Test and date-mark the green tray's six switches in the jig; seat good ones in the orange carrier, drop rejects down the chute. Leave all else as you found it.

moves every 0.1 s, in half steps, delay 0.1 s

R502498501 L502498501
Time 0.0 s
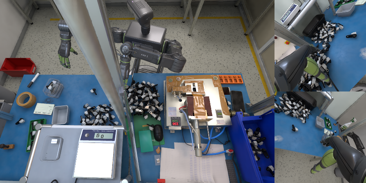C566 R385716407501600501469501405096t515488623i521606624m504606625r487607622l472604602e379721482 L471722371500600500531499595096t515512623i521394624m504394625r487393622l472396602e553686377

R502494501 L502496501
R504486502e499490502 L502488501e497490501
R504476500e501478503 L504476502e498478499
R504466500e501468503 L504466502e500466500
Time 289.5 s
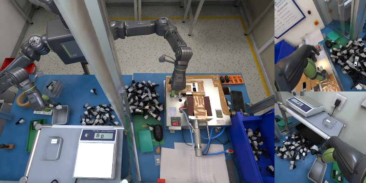C566 R385696317529596506523499403000t516538625i516555626m507544564r490542557l478541552e299689348 L543702343487599506500494600040t515491617i515416617m506457574r490460566l478461559e535673435

hold
hold
B499503500
B496510500
B492520500
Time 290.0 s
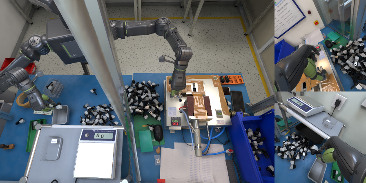C566 R385696317529596506523499403000t516538625i516555626m507544564r490542557l478541552e299689349 L543702343488599506500494600040t515491617i515416617m506457574r490460566l478461559e536673435

B489531500
L509500509 B485541500
B482548500
Rt501510497 B481552500
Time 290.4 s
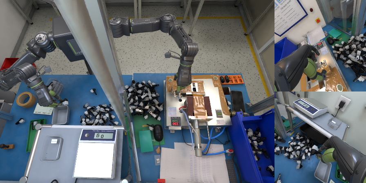C566 R398696326529595506523499403000t516538625i516555626m507544564r490542557l478541552e315689359 L556701352488599506500494600040t515491617i515416617m506457574r490460566l478461559e552674446

B480555500
B480555500
B480553500
B482547500
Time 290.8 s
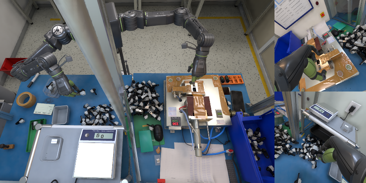C566 R417696339529596506523499403000t515538625i516555626m507544564r490542557l478541552e331689370 L576702365487599506500494600040t515491617i515416617m506457574r490460566l478461559e568673457

R494500499 B485542501
B488533500
B491524500
B495513500
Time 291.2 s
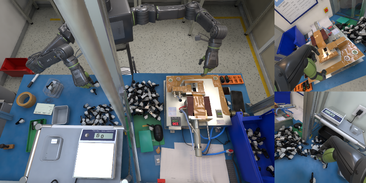C566 R434696350528596506523499403000t515538625i516555626m507544564r490542557l478541552e347689382 L593702376487599506499494600040t515491617i515416617m506457574r490460566l478461559e584673468

B499506500
B502509500
B504520500
B505532500
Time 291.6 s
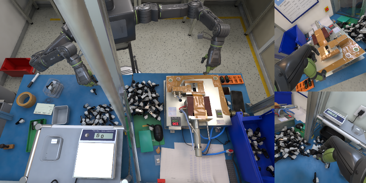C566 R437696352529595506523499403000t515538625i516555626m507544564r490542557l478541552e352689384 L595701378488599506500494600040t515491617i515416617m506457574r490460566l478461559e589673470

B506542501
B507549501
B508552500
B508552500
